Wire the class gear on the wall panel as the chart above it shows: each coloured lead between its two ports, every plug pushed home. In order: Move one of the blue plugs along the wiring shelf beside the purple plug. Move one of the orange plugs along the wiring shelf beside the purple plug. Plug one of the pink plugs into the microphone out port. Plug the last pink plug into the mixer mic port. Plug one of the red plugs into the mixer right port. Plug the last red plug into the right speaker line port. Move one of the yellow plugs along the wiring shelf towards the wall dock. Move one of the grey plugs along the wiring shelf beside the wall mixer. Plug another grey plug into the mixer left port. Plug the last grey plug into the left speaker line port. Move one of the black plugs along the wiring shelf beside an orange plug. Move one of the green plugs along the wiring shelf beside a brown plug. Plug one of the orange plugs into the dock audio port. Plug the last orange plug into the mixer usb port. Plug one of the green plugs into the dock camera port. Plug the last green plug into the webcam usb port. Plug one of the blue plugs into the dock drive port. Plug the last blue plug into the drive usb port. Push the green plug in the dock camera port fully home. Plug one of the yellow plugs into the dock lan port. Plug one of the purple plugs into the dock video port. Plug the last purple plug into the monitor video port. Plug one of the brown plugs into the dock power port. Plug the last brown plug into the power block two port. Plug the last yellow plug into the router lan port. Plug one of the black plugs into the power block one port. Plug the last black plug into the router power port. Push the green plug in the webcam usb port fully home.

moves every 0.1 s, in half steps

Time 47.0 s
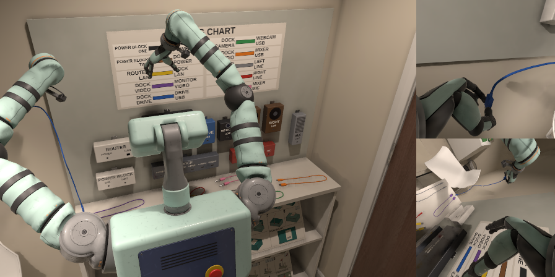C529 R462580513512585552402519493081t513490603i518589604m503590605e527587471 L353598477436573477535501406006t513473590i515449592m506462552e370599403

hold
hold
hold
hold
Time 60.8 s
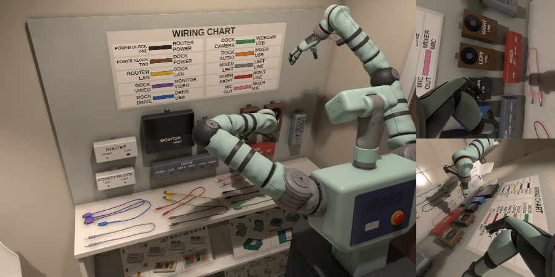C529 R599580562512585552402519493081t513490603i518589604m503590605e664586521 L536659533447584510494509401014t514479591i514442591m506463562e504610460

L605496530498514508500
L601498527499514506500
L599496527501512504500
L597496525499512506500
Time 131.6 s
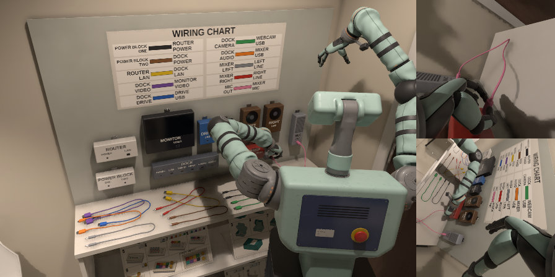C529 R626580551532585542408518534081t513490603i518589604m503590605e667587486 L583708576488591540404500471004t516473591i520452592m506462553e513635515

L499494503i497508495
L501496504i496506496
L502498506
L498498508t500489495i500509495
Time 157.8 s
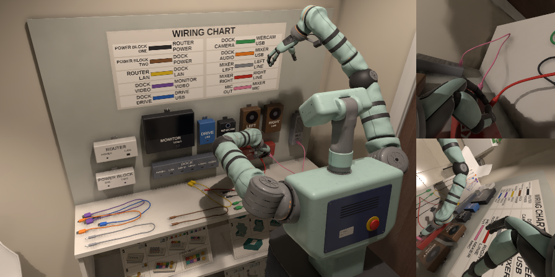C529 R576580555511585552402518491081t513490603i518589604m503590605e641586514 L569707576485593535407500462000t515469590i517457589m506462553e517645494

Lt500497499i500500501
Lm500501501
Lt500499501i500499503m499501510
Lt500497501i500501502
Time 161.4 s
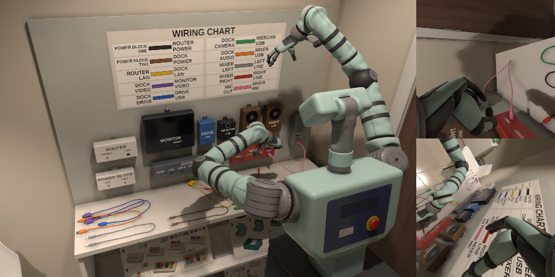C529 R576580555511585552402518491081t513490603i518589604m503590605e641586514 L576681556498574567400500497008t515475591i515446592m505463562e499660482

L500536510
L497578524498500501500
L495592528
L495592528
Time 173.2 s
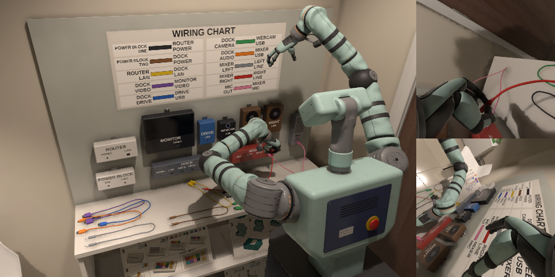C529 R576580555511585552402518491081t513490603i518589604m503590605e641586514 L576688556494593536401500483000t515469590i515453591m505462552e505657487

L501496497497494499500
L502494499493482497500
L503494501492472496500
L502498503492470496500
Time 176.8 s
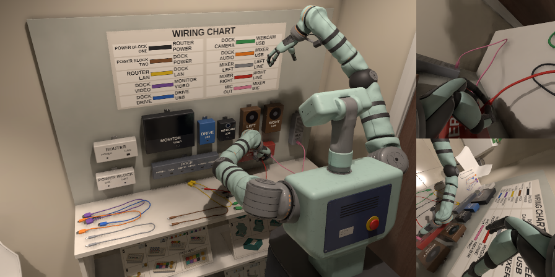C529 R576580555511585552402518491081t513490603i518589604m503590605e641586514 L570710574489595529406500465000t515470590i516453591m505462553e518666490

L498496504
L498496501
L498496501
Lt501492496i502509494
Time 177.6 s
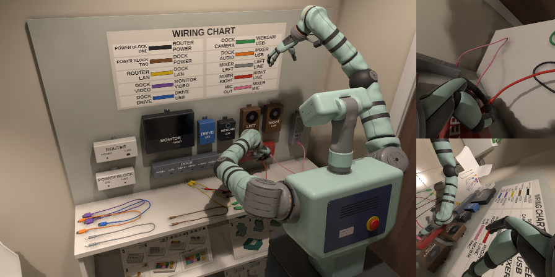C529 R576580555511585552402518491081t513490603i518589604m503590605e641586514 L570710574489595529406500465000t516470590i516454591m505462553e519666491

L499492498503500501500t500490495i502511492
L501488497507500503500t500492496i502509494
L499488498509498503500t499493497i501508495
L500488500508500502500t499494497
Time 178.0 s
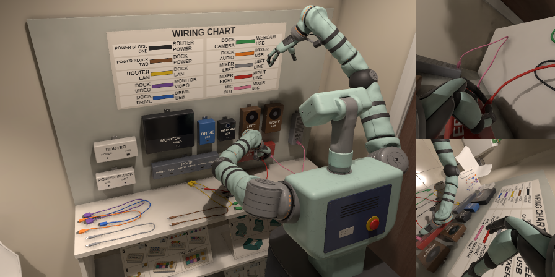C529 R576580555511585552402518491081t513490603i518589604m503590605e641586514 L570709575488594533407500464000t516470590i516453591m505462553e517666490

L498488501507500503500t499495498i501507496
L497490499507500503500
Li501506496
Lt499495498
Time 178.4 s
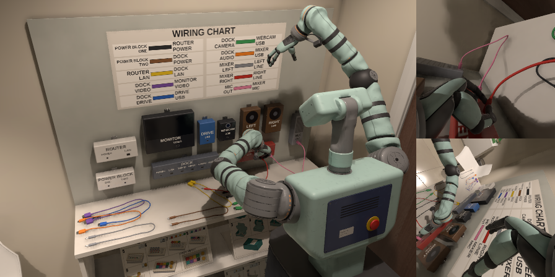C529 R576580555511585552402518491081t513490603i518589604m503590605e641586514 L570708575487592537406500465000t516471590i516453591m505462553e516666490

hold
hold
Lt499494497
L497496499501502502500t499492496i502508495
L497496502501506502500
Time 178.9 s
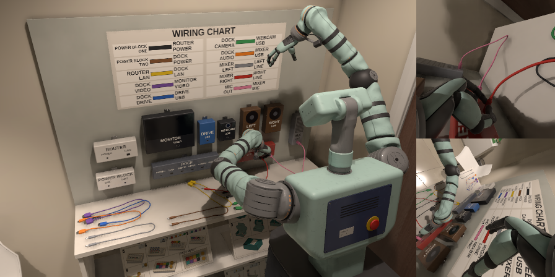C529 R576580555511585552402518491081t513490603i518589604m503590605e641586514 L570708575486592537406500465000t516471590i516453591m505462553e516666490

L497496502503506501500
L497496502503506501500
hold
L500496500500502500500
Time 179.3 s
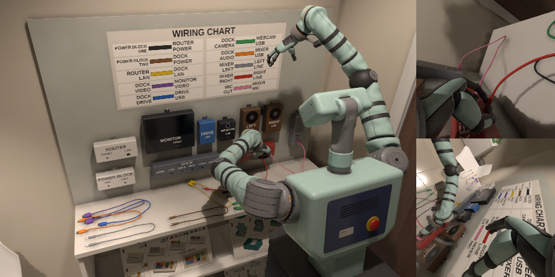C529 R576580555511585552402518491081t513490603i518589604m503590605e641586514 L569708575488591539405500469000t516471590i518454590m505462553e517666490

hold
hold
L498496501t500487493i500511492
L497494502503498501500t501480488i502517487
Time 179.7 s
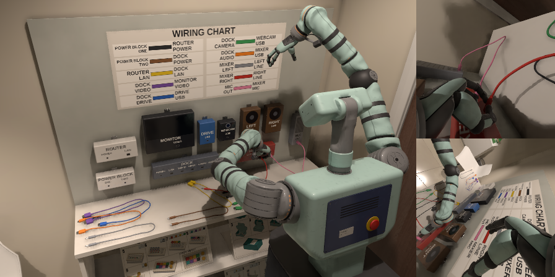C529 R576580555511585552402518491081t513490603i518589604m503590605e641586514 L569708576488591539405500470000t516471591i518454590m505462553e517666490

L496496505504496502500t501480487
L493496505t502479486i503518486
L492496506
L491496508
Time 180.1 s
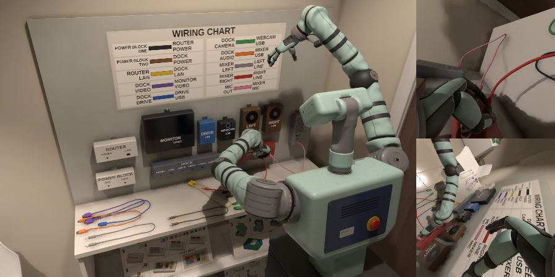C529 R576580555511585552402518491081t513490603i518589604m503590605e641586514 L569707576487591540405500468000t516470591i516453590m505462553e517666490

L490496510
L488498511
L488498511
L488496511
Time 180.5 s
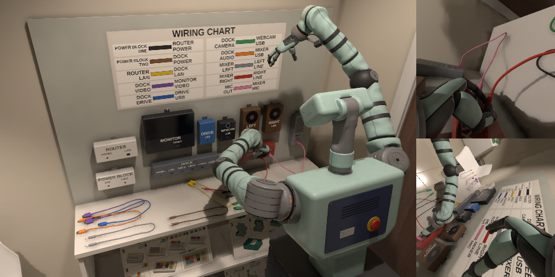C529 R576580555511585552402518491081t513490603i518589604m503590605e641586514 L569708578487591540405500469000t519469590i516453591m505462553e518666490

L488496511t498481488i504519485
Lt499481487i504519486
hold
hold
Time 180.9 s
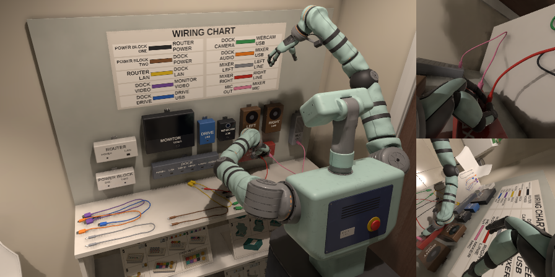C529 R576580555511585552402518491081t513490603i518589604m503590605e641586514 L568707578487591540405500469000t520469590i516453591m505462553e519666491

hold
L497496499500500500500t498489494i502512493
L503496493t500499500i500502500
L503496493t500501500i500499500
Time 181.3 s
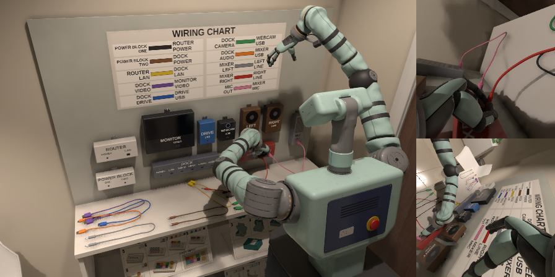C529 R575580556511585552402518491081t513490603i518589604m503590605e641586515 L568707578487590540405500469000t520470590i516453592m505462553e518666490

L503496493t500502500i500498500
L504496488t500502499i500498499
L508498483500498500500t500502499i500497499
L508498480500496500500t500502500
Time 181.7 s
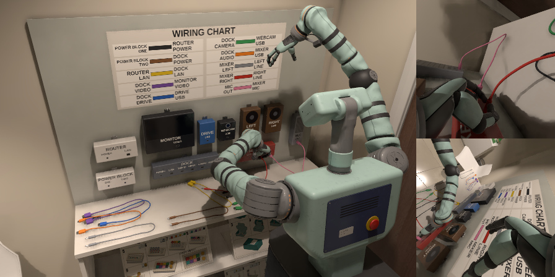C529 R576580555511585552402518491081t513490603i518589604m503590605e641586514 L569707576487590540405500468003t520472590i516450591m505462553e516667490

L506496481500496500500t500502500i500498500
L506496481500496500500
L506498481t499500500m500500501
Lt497500500i499499500m500501505
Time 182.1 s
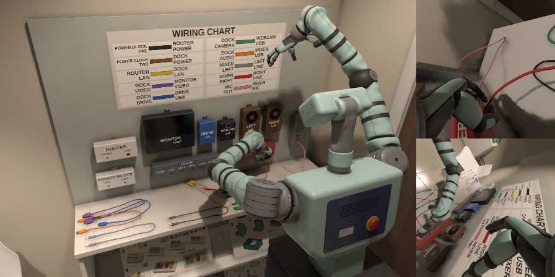C529 R576580555511585552402518491081t513490603i518589604m503590605e641586514 L571708572485590540406500466006t520474590i516449591m505462553e514667488

Lt496500501m500502506
L501496497t496500501m500501506
Lm500500505
Lt498500500
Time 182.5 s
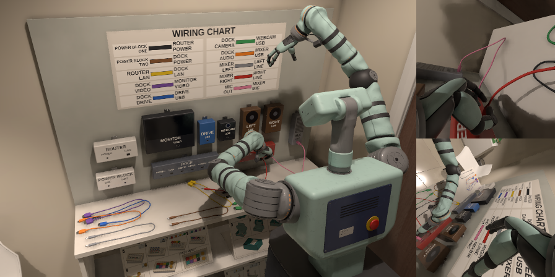C529 R576580555511585552402518491081t513490603i518589604m503590605e641586514 L571708572485591540406500466006t516474591i515448591m505464560e513667488

L499498496500498500500
L499500496m500500501
hold
Lm500500501
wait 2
Lt500496500i501504500
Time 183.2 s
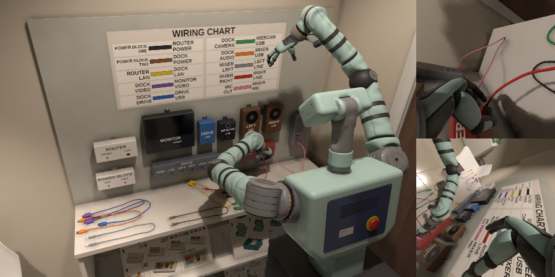C529 R576580555511585552402518491081t513490603i518589604m503590605e641586514 L570708572485591540406500465006t515474590i515447591m505464562e513667488

hold
Lt500496500i501504500
Lt500497500i500504500
Li500504500
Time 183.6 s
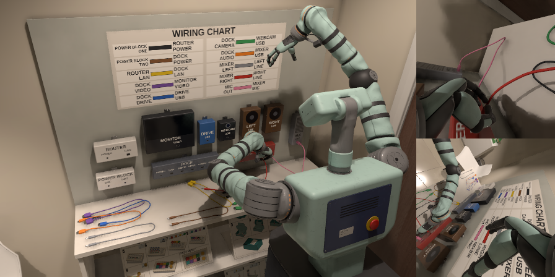C529 R576580555511585552402518491081t513490603i518589604m503590605e641586514 L570708572485591540406500465000t515470590i516452591m505464562e513667488

Lt500502500i500504500
Lt500501500i500501500
Lt500493496i501506496m500500499
Lt502485492i503512492m500500497
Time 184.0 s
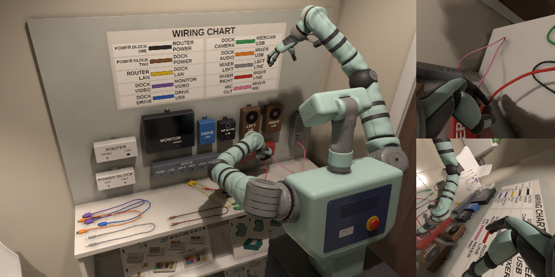C529 R576580555511585552402518491081t513490603i518589604m503590605e641586514 L570708572485591540406500465000t515470590i516455591m505464562e513667488

Lt503481488i504516488
Lm500500497
Lt502484491i503514491m500500497
Lt501489494i502511494
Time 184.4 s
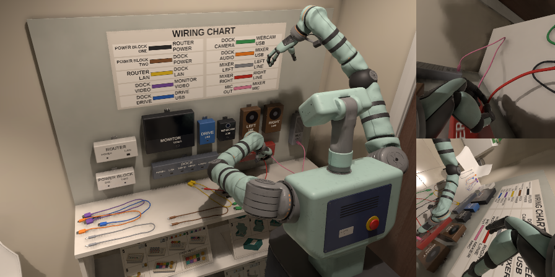C529 R576580555511585552402518491081t513490603i518589604m503590605e641586514 L570708572485591540406500465000t515468590i516455591m506464559e513667488

Lt501493496i502507496m500500497
Lt501492496
Li500508496m500500497
L498498501i497506497
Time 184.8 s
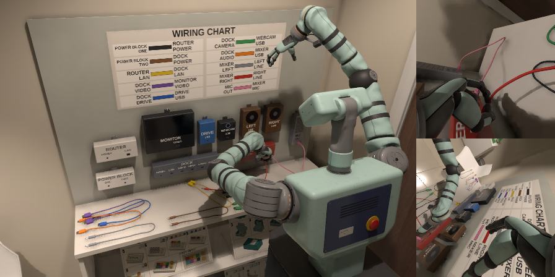C529 R576580555511585552402518491081t513490603i518589604m503590605e641586514 L570708572485591540406500465000t516468590i521457591m506464555e513667488

L497498502i496505497m500500498
L495496506t500491496i497506496m500499498
L492498510t501489494i500510494
L492498510t501487493i502512492
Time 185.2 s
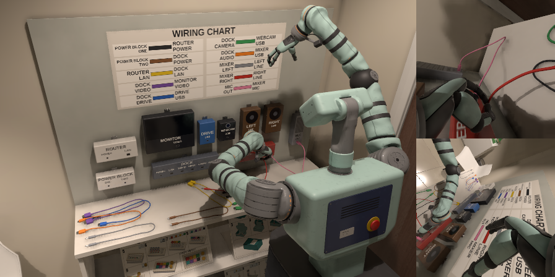C529 R576580555511585552402518491081t513490603i518589604m503590605e641586514 L570708572485591540406500465000t516468590i517455591m506463553e514667488

L492498513t501486492i502514491
L490500514t501484491i503515490
L491500511t502483489i504516488
hold
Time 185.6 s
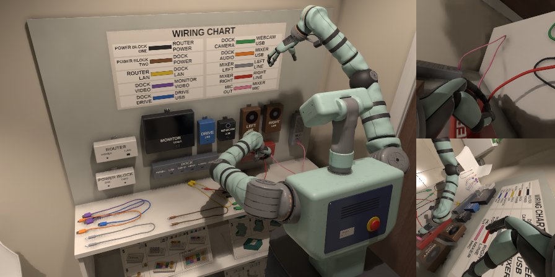C529 R576580555511585552402518491081t513490603i518589604m503590605e641586514 L570708574486591540406500465000t516467589i516455591m506463553e515667489

Lt502483490
hold
hold
L496496501500500500500t501484491i503515490
L502496492t501491496i502508495m500500503
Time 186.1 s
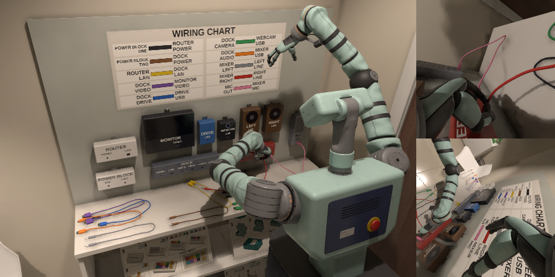C529 R576580555511585552402518491081t513490603i518589604m503590605e641586514 L570708573486590540406500466000t516467589i516455591m506463553e515667489

L502498492t500501500i500497499m500500505e494494499
L503496493t499507501i499492500m500501505
L505482489t499508501i499491501m500501507
L504472485t499507501
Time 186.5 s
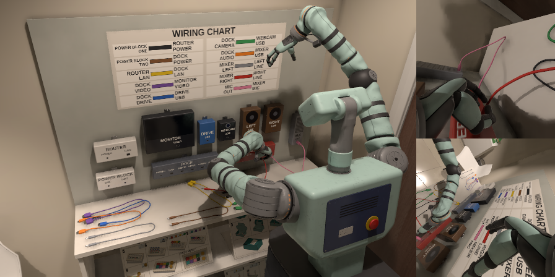C529 R576580555511585552402518491081t513490603i518589604m503590605e641586515 L570707572486591540406500465003t515472590i515449591m506464558e513666489

L507460478t500503501i500498501
L510450472
L513436459t500499500i500501500
L518422451500498500500
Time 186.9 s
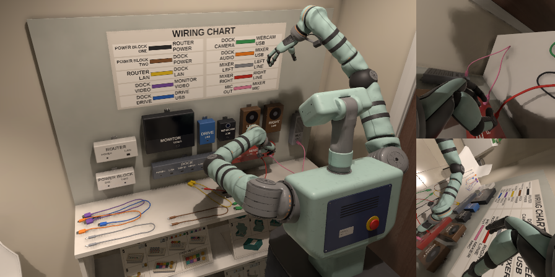C529 R576580555511585552402518491081t513490603i518589604m503590605e641586514 L572697566485590540406500465007t515475591i515447592m506464562e508661488

L517412454501490502500
L516404463504482502500
L515400468505480504500
L514400471505478504500
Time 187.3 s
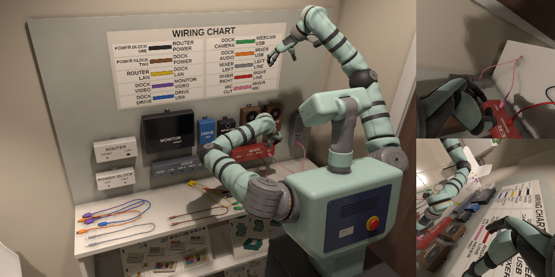C529 R576580555511585552402518491081t513490603i518589604m503590605e641586514 L575676558479589541411500455006t515474590i515447592m506464562e505648488

L512400472505476504500
L512406475505478504500
L508440483504488502500
hold
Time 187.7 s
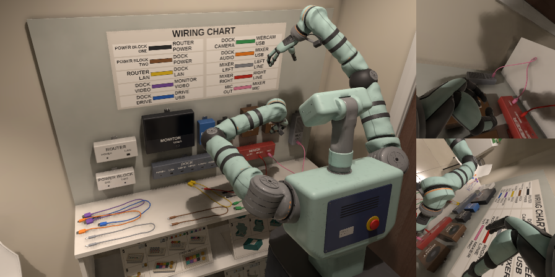C529 R576580555511585552402518491081t513490603i518589604m503590605e641586514 L577659553471587541418500442006t515474590i515447592m506464562e507634489

hold
hold
hold
hold
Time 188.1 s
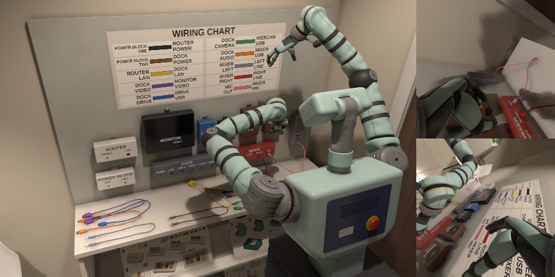C529 R576580555511585552402518491081t513490603i518589604m503590605e641586514 L577659553471587541418500442006t515474590i515447592m506464562e507633489

L460496484499488498500t500501500i500499500
L417496472498476497500
L401496466497472495500
L400496464495472493500
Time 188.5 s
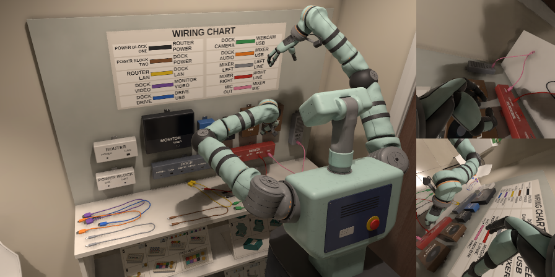C529 R576580555511585552402518491081t513490603i518589604m503590605e641586514 L563658549468588535427501432008t514475590i515446592m506464562e497632482

L401496466495472496500
L404498466495472496500
L406498465495472496500
L404496466495472496500
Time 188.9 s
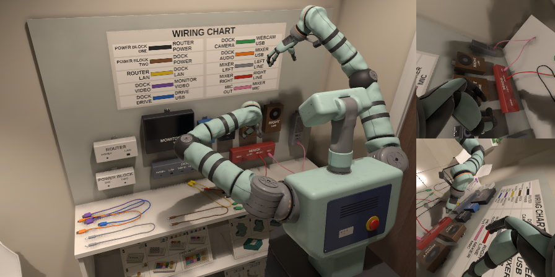C529 R576580555511585552402518491081t513490603i518589604m503590605e641586514 L541658541465590526443502418008t514475590i515446592m506464562e484631469

L404496466495472496500
L404496466497470495500
L404502466497470495500
L407512471495470496500
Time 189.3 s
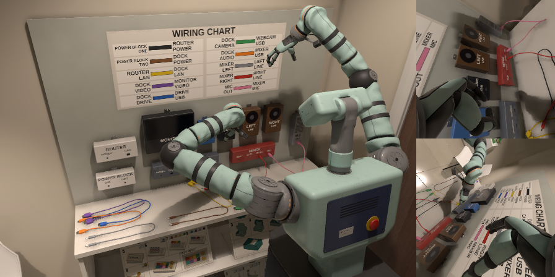C529 R575580555511585552402518491081t513490603i518589604m503590605e641586514 L520659534465592516463502407008t514475590i515446592m506464562e475629454

L420536480495470496500
L436560488498468497500
L461580500499470498500
L484592509498474501500
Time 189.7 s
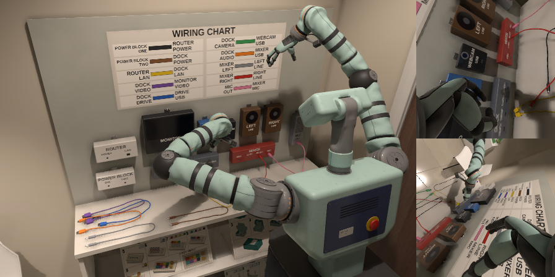C529 R575580555511585552402519491081t513490603i518589604m503590605e641586514 L505672531465594505485500401008t514475590i515446592m506464562e472634447

L495598513499478503500
L497598514501480502500
L497598514501480502500
L499598516501482502500
